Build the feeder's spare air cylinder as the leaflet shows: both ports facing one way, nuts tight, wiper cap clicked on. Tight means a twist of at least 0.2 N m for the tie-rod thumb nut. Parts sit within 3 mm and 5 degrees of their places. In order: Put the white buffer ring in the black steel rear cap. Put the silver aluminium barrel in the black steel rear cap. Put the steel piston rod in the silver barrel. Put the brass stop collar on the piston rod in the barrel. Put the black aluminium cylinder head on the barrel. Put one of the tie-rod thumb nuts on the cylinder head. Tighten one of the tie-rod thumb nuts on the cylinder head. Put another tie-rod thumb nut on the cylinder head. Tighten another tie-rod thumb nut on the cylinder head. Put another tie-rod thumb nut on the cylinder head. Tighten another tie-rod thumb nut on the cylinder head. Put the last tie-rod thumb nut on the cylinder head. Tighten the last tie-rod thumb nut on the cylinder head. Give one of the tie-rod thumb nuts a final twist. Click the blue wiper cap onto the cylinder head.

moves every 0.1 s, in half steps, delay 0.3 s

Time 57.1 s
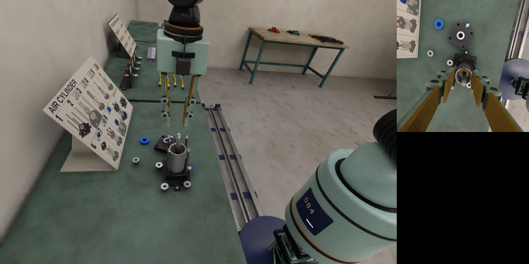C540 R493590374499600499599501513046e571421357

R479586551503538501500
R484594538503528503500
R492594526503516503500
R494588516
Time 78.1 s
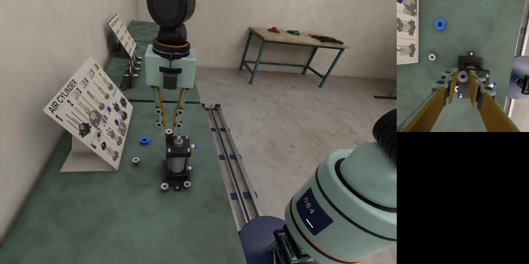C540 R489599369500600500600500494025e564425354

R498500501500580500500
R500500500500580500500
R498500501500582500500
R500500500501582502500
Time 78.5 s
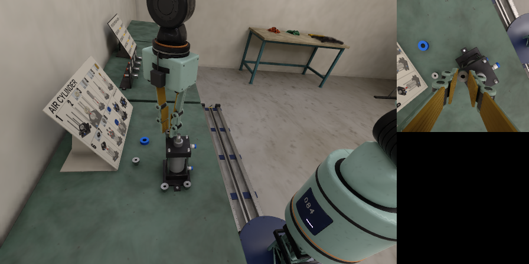C540 R489599369500600500578500437025e564425354

R498500501501582502500
R498500501500572500510
R498500501500542500507
hold
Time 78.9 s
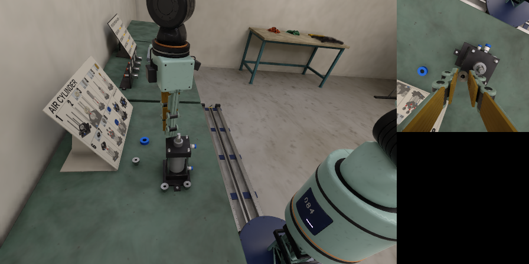C540 R489599369500600500527500404025e564425354

hold
R500500500500488500500
R502500499500460500500
R500500500500432500500
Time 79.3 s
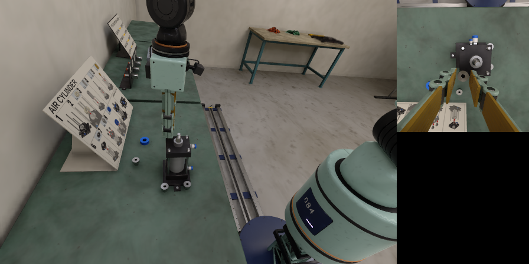C540 R489599369500600500501500400032e564425354

R500500500500420500500
R500500500500420500500
R500500500500420500500
R500500500500420500500
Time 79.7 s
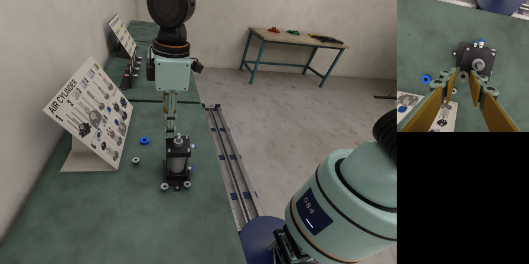C540 R489599369500600500536500407032e564425354

R500500500500420500500
R500500500500422500500
R500500500500422500500
R500500500500420500500
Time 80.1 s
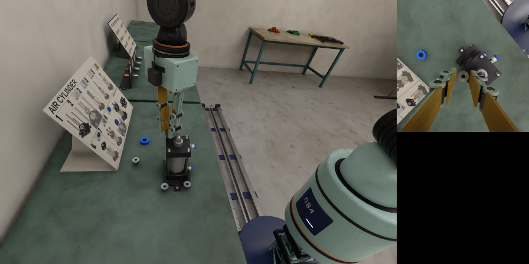C540 R489599369500600500583500444032e564425354

R500500500500420500500
R500500500500422500500
R500500500500422500500
R500500500500420500500
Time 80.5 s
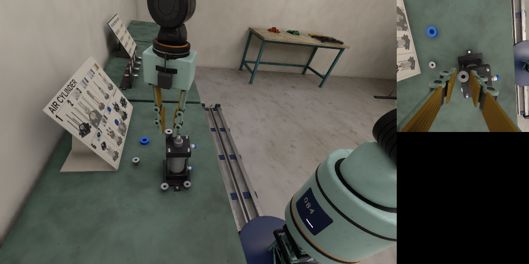C540 R489599369500600500600500500032e564424354

R500500500500420500500
R500500500500420500500
R500500500500418500500
R500500500500418500500
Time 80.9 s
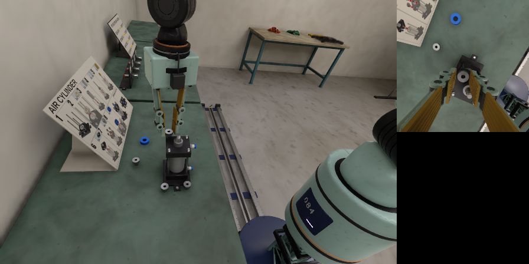C540 R489599369500600500582501557032e564425354

R500500500502418499500
R500500500502418499500
R500500500500418500500
R501500502500418500500
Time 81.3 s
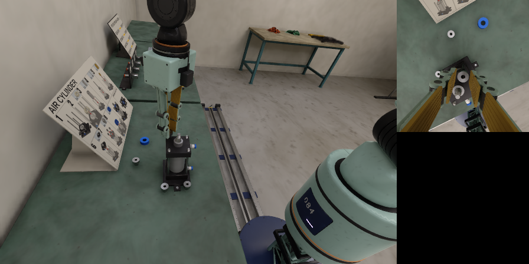C540 R489599369500600499534501594032e564425354

R500500500500418500500
R499500498500418500500
R500500500500418500500
R500500500500418500500
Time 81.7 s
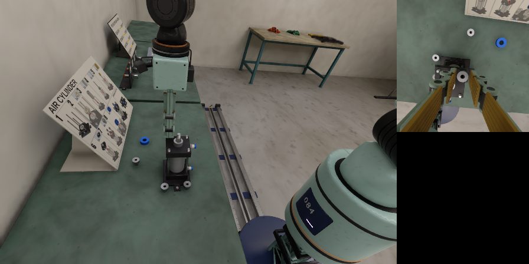C540 R489599369500600500465500594032e563425354

R500500500500418500500
R500500500500418500500
R500500500500418500500
R500500500500418500500
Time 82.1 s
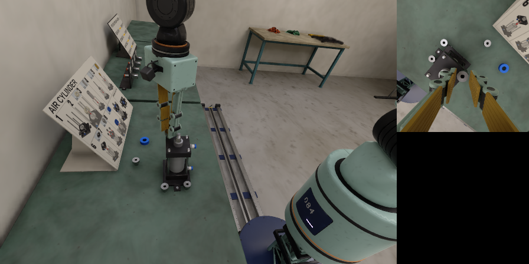C540 R489599369500600500421500562032e563425354

R500500500500422500484
R500500500500450500500
R500500500500482500500
hold
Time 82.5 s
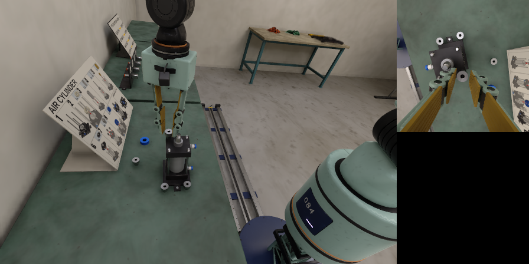C540 R489599369500600500400500498032e563425354

hold
hold
R500500500500504500500
R500500500500532500500
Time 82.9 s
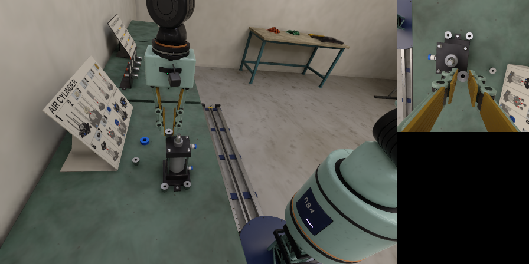C540 R489599369500600500401500489025e563425354

R500500500500564500500
R500500500500580500500
R500500500500582500500
R500500500500582500500
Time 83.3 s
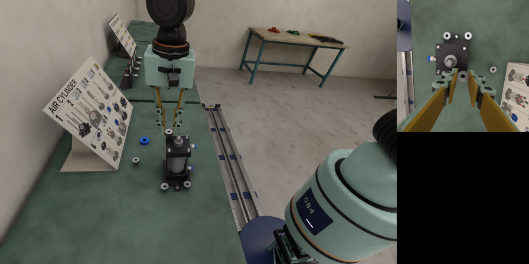C540 R489599369500600500400500506025e563425354

R500500500500582500500
R500500500500582500500
R500500500500582500500
R498500501500582500500
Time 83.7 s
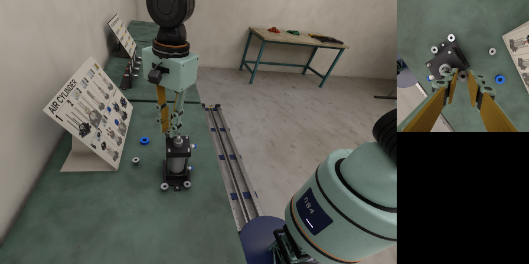C540 R489599369500600500422500563025e563425354

R498500501500582500500
R498500501500582500500
R498500501500582500500
R498500501500582500500
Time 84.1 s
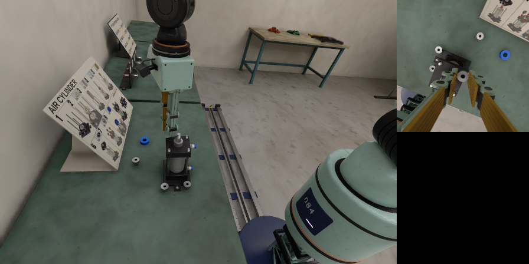C540 R489599369500600500474500597025e563425354

R498500501500582500500
R498500501500582500500
R498500501500582500500
R498500501500582500500
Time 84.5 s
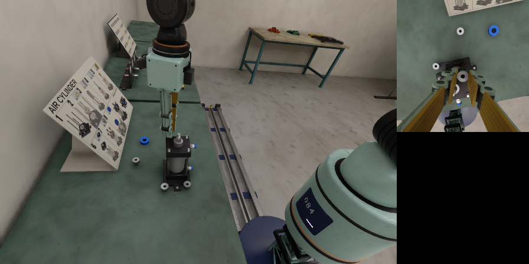C540 R489599369500600499535500594025e563425354

R498500501500580500500
R498500501500580500500
R498500501500580500500
R498500501500578500500
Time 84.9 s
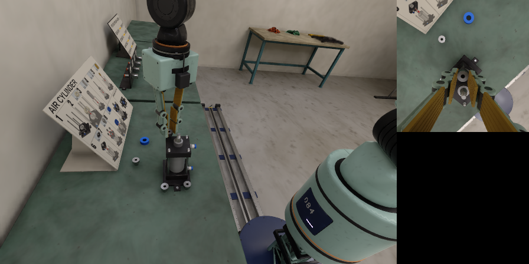C540 R489599369500600499583500556025e564425354

R498500501500578500500
R498500501500580500500
R498500501500580500500
R498500501500578500500
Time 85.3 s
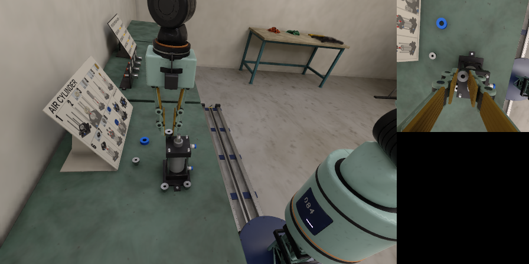C540 R489599369500600499600500499025e564425354

R498500501500578500500
R498500501500580500500
R500500500500580500500
R500500500500580500500
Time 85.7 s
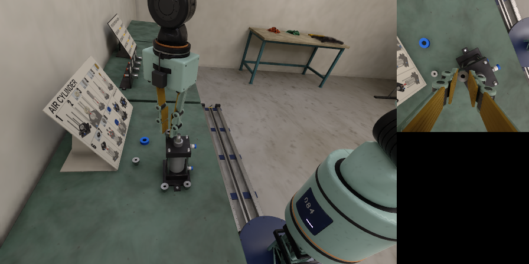C540 R489599369500600500582500443025e564425354

R500500500500578500500
R500500500500578500510
R500500500500558500507
R500500500500526500500
